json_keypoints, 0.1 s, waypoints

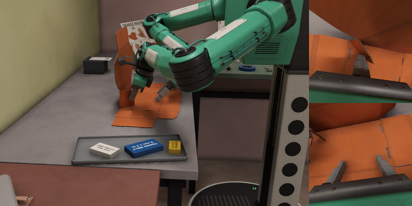R 426 -35 18, 67 -8 -74, -12 -99 0, 80. L 534 85 48, 35 -31 -89, -12 -95 28, 0. Base. Camera 459 1380 465, -1 -95 -32, -100 1 1
{"right": {"points": [345.8, -26.1, 106.7, 432.1, 14.4, 18.4, 420.5, -84.9, 18.0]}, "left": {"points": [491.9, 121.7, 154.5, 532.7, 75.4, 51.1, 535.0, 94.4, 45.4]}, "base": [0.0, 0.0, 0.000]}

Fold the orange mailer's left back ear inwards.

{"right": {"points": [347.5, -28.7, 97.7, 432.4, 14.0, 9.0, 421.1, -85.3, 6.8]}, "left": {"points": [502.1, 94.6, 143.6, 547.9, 51.8, 40.7, 550.4, 71.1, 35.7]}, "base": [0.0, -0.1, 0.000]}
